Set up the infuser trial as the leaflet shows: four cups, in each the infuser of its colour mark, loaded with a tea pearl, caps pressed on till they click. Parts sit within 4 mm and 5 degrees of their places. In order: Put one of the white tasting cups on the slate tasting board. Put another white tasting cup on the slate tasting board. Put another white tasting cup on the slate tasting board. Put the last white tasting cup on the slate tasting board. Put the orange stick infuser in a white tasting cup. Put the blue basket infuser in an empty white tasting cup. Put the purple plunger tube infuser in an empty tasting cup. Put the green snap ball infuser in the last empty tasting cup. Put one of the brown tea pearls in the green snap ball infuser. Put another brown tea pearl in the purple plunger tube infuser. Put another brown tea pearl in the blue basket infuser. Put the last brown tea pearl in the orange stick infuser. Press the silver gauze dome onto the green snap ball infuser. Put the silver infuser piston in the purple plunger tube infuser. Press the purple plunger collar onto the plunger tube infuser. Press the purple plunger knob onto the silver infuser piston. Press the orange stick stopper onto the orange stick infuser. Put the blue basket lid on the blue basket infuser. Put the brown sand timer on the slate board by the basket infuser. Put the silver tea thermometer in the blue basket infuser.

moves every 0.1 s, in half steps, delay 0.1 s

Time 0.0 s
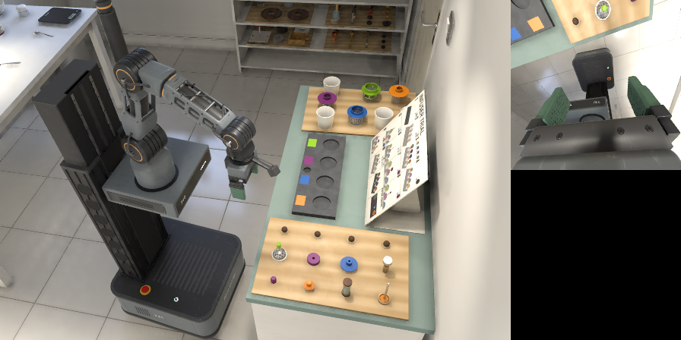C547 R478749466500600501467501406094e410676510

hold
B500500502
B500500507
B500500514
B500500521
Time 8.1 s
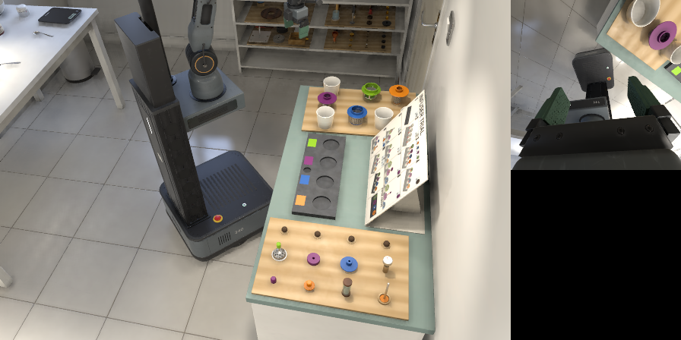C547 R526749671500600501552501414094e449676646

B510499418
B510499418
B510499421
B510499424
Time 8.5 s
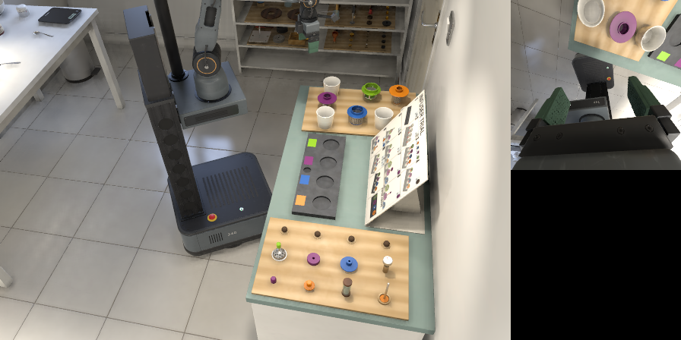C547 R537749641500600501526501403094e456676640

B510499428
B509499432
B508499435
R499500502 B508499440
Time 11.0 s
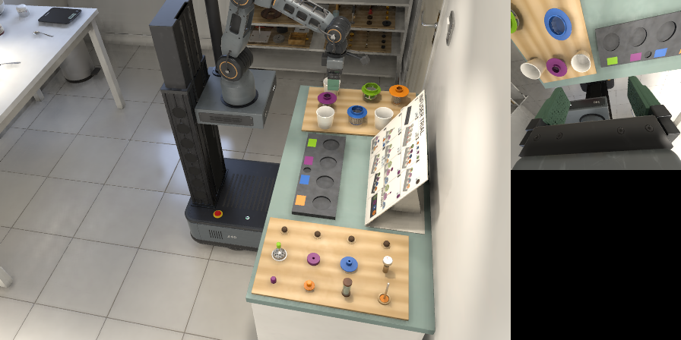C547 R555749584500600501479501402094e482676619

hold
hold
hold
hold
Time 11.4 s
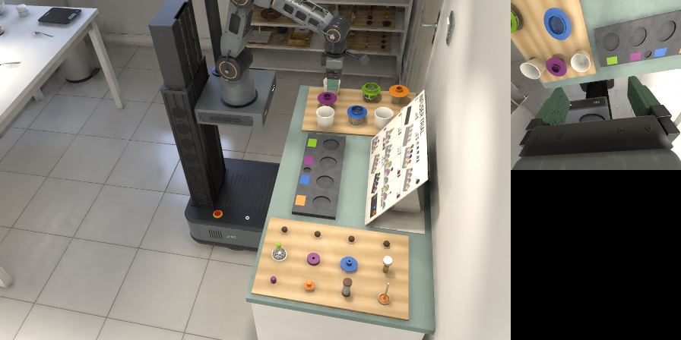C547 R555749584500600501479501402094e482676619

hold
hold
R497528512500506500500
R496558524500512500490
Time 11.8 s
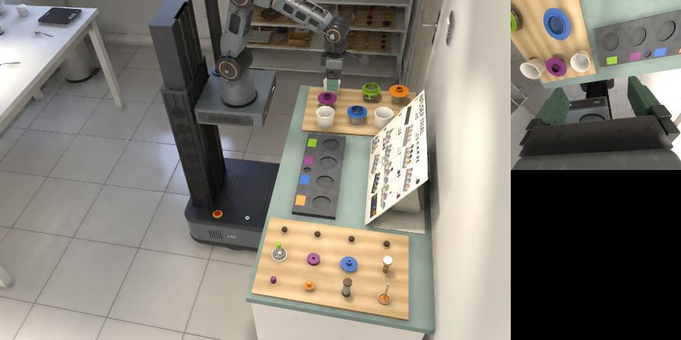C547 R555750584500600501478501403094e482676619

R495572531498522499500
R497576531498532499500
R494578532500536500500
R494576532500534500500
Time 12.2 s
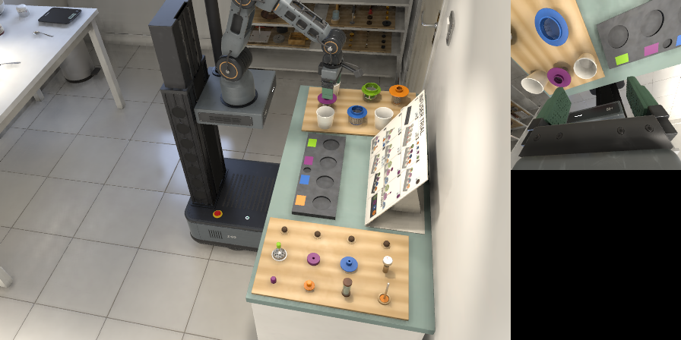C547 R554766591500600500459500409086e484676620

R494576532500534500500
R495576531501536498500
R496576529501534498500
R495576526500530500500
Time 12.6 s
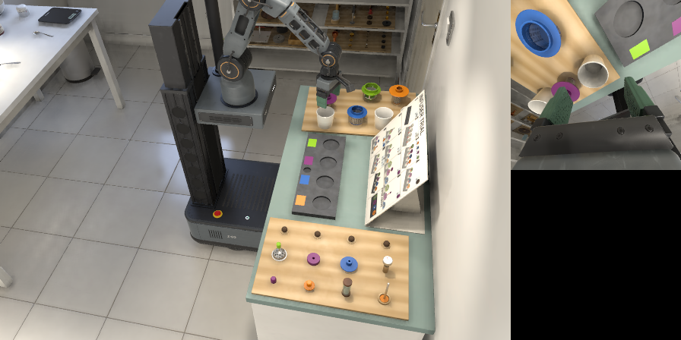C547 R552781597500600500439500421084e490678619

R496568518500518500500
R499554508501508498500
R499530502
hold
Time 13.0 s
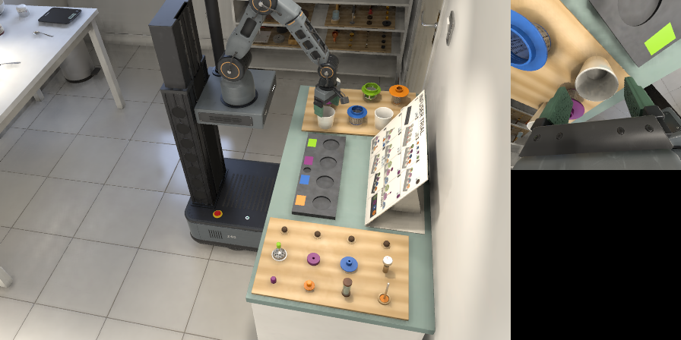C547 R552796601500600500427500432084e499682618

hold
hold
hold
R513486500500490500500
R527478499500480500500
